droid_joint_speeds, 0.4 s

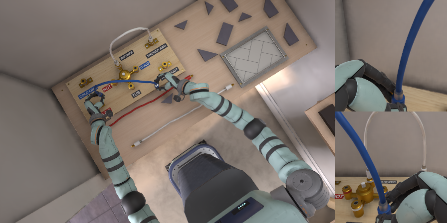R joints 39 15 -17 84 44 -63 79, 615 -57 132, 22 72 -66, 96 -28 1, 13, tips 13 26 105, 18 51 106, 3 51 105. L joints 50 16 -7 58 33 -48 74, 720 172 133, 44 -61 -66, -84 -54 -6, 12, tips 13 -25 105, 17 -50 106, 3 -49 106. Torso joints 315. Base. Camera 421 24 1147, 8 -5 -100, -57 -82 0

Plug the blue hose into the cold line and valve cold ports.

[-0.04, 0.00, 0.00, 0.12, -0.02, -0.06, 0.05, 1.00, 0.000, 0.000, 0.000, 0.000, 0.000, 0.000, 0.000, 0.000, 0.000, -0.07, 0.01, 0.02, 0.17, -0.01, -0.09, 0.06, 0.99, 0.000, 0.000, 0.000, 0.000, 0.000, 0.000, 0.000, 0.000, 0.000, 0.000, 0.221, -0.034, 0.133]
